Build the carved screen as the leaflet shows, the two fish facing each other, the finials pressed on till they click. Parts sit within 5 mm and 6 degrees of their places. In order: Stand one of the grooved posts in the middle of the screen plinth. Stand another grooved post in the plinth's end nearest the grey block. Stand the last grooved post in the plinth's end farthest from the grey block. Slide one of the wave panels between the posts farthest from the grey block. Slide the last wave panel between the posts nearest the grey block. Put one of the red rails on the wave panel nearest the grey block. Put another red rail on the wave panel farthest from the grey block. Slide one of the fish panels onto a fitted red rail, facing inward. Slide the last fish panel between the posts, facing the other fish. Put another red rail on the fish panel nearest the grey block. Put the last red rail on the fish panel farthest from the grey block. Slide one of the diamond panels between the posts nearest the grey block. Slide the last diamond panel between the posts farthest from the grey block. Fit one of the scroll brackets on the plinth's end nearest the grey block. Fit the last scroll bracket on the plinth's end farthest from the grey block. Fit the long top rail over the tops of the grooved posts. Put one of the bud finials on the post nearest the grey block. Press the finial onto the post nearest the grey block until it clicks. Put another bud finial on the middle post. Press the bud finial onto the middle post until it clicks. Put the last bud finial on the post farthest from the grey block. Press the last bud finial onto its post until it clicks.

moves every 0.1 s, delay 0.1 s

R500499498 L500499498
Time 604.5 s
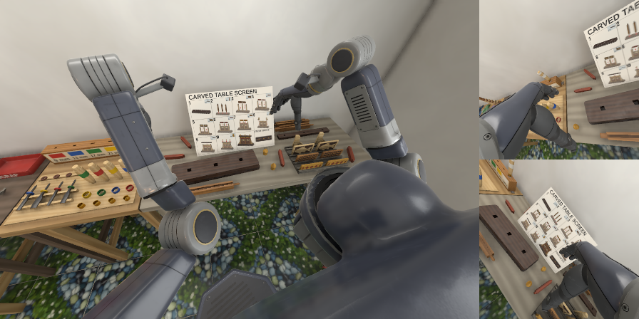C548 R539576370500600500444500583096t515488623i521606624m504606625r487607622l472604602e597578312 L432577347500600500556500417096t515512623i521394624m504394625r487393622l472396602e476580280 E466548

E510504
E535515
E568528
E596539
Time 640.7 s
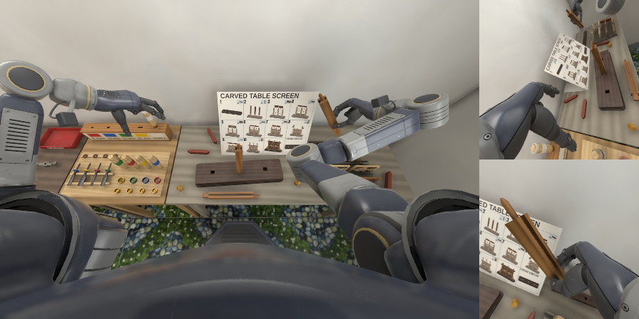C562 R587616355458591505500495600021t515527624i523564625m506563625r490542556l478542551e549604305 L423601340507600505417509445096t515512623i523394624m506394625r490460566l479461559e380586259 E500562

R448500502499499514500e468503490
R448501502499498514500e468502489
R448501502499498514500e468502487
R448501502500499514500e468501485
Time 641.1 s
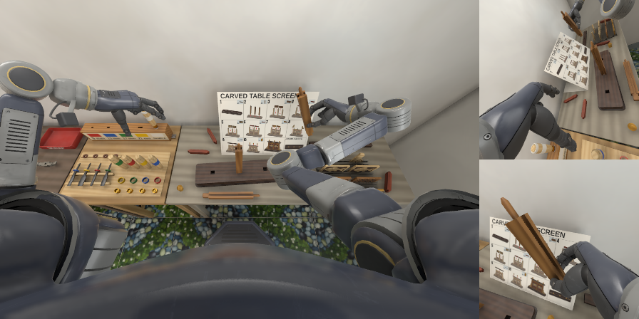C562 R560616357438578502499496600021t515527624i523564625m506563625r490542556l478542551e531606299 L423601340507600505417509445096t515512623i523394624m506394625r490460566l479461559e380587259 E500562

R448501502500499513500
R448500502499499513500
R448500502499498514500
R448501502499498514500e471495481
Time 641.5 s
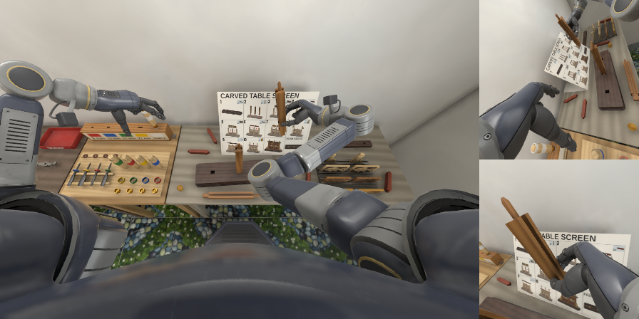C562 R539616358425566501498497600021t515527624i523564625m506563625r490542556l478542551e521607293 L423601340507600505417509445096t515512623i523394624m506394625r490460566l479461559e380586259 E500562

R448502503499499514500e471493480
R455501502500499512500e477494482
R468500501500499508500
R482499500500500505500
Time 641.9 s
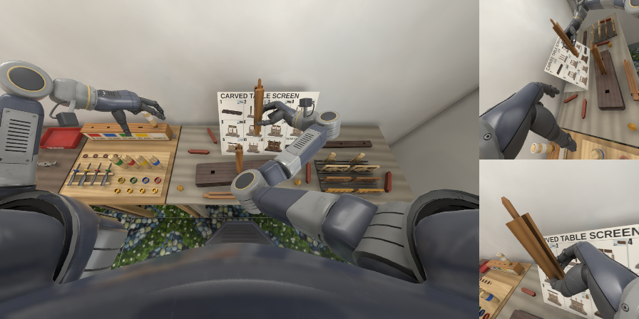C562 R518616359414551498497497600021t515527624i523564625m506563625r490542556l478542551e509605284 L423601340507600505417509445096t515512623i523394624m506394625r490460566l479461559e381587259 E500562

hold
Rt500516496r500501500
hold
hold
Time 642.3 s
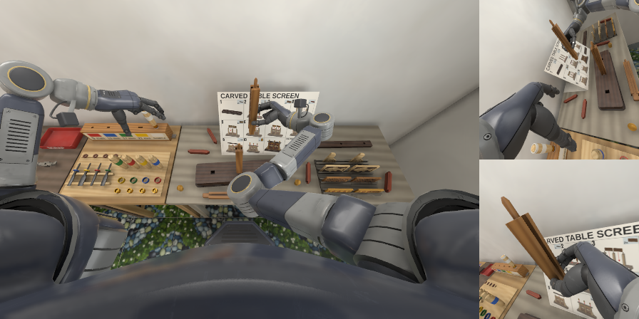C562 R514616360413548499497497600021t514527624i523564625m506564625r490543556l478542551e507604282 L424601340507600505417509445096t515512623i523394624m506394625r490460566l479461559e380587259 E500562

hold
hold
R502500499
hold
hold
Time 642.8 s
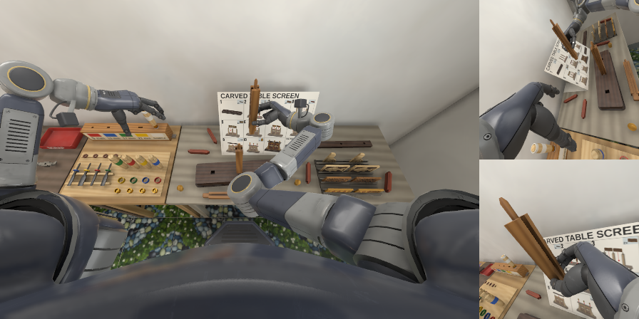C562 R515616360413549499497497600021t514527624i523564625m506564625r490543556l478542551e507604282 L423601340507600505417509445096t515512623i523394624m506394625r490460566l479461559e381587259 E500562

hold
B497498500
B487492500
R502499497 B473484500
B461477500
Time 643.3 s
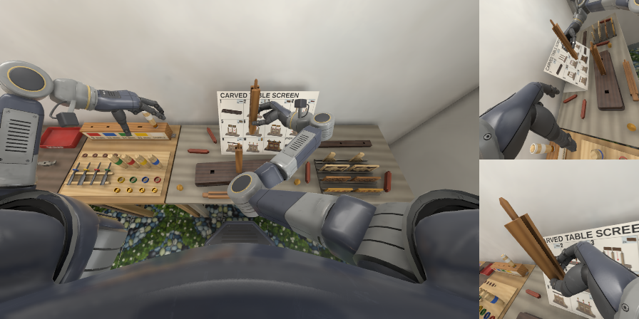C563 R515617359413549498497498600021t514527624i523564625m506564625r490543556l478542551e510604278 L424602339508600504417509445096t515512623i523394624m506394625r490460566l479461559e383586254 E500562

B455473500
B454473500
B459476500
B468481500
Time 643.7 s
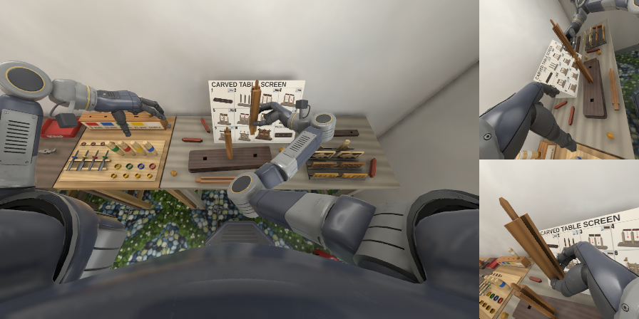C562 R515616360412548499497497600021t514527624i523564625m506564625r490543556l478542551e507604281 L423600340507600505417509445096t515512623i523394624m506394625r490460566l479461559e381587258 E500562

B482489500
hold
hold
hold
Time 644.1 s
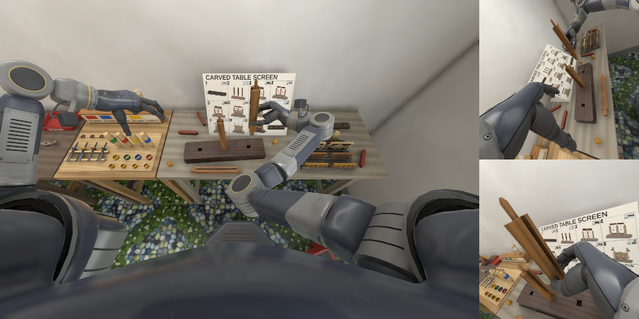C562 R514616360413548499497497600021t514527624i523564625m506564625r490543556l478542551e506604284 L423601340507600505417509445096t515512623i523394624m506394625r490460566l479461559e380587261 E500562

R500499499t502516495m500493497
hold
hold
hold
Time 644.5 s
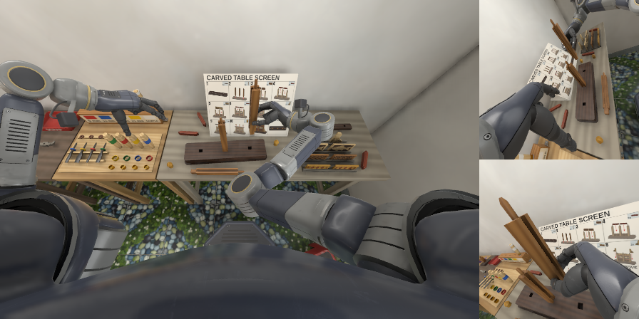C562 R515616359413549499497497600021t514528624i523564625m506564625r490543556l478542551e507604282 L424601340507600505417509445096t515512623i523394624m506394625r490460566l479461559e381587259 E500562

hold
hold
hold
R501520498
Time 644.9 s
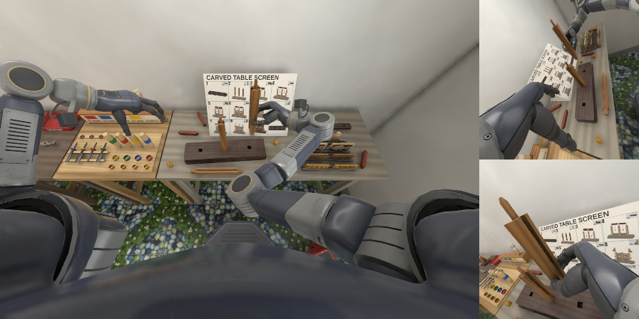C562 R515616360413549499497497600021t514528624i523564625m506564625r490543556l478542551e507604282 L423601340507600505417509445096t515512623i523394624m506394625r490460566l479461559e381587259 E500562

R501542498
R501551499
R501548500e508510494
R501539500e507506498
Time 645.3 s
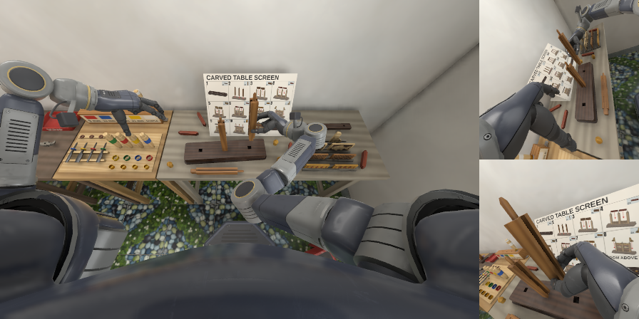C562 R514634360412548498497497600021t514528624i523564625m506564625r490543556l478542551e510610278 L424601340507600505417509445096t515512623i523394624m506394625r490460566l479461559e380587259 E500562

R501528499
R501515499
hold
hold
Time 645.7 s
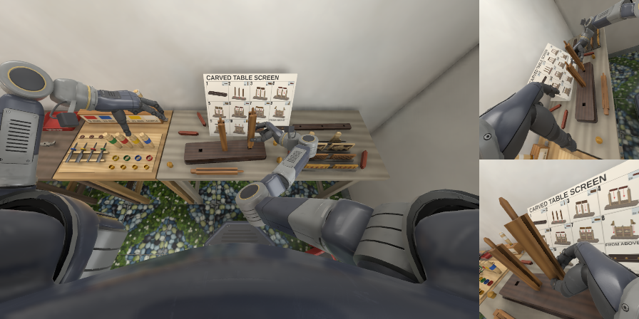C562 R514644360412548498497497600021t514528624i523564625m506564625r490543556l478542551e512611277 L423601340507600505417509445096t515512623i523394624m506394625r490460566l479461559e381587259 E500562

hold
R500500499500502501500
R500502499501504501500
R500504498502505501500
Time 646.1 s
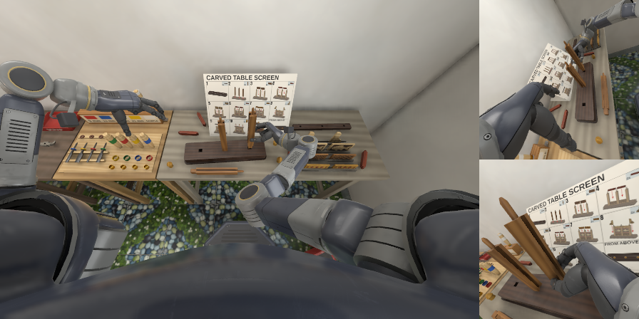C562 R514645360412548500499497600021t514528624i523564625m506564625r490543556l478542551e512611277 L423601340507600505417509445096t515512623i523394624m506394625r490460566l479461559e381587259 E500562

R501505498502505501500t503516496
R501505498
R501506499
R501508499
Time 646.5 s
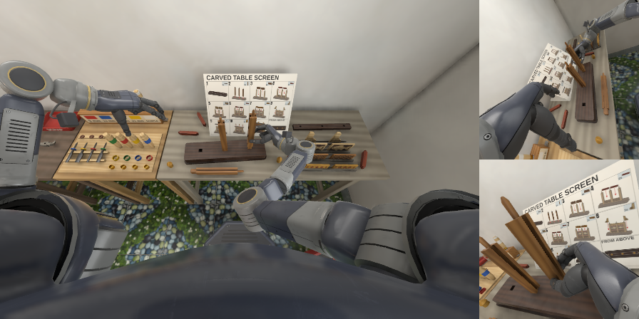C562 R514647360412547506504495600021t515527624i523564625m506564625r490543556l478542551e510611274 L424601340507600505417509445096t515512623i523394624m506394625r490460566l479461559e381587259 E500562

R501509499
R501511499
R501511499
R501509499
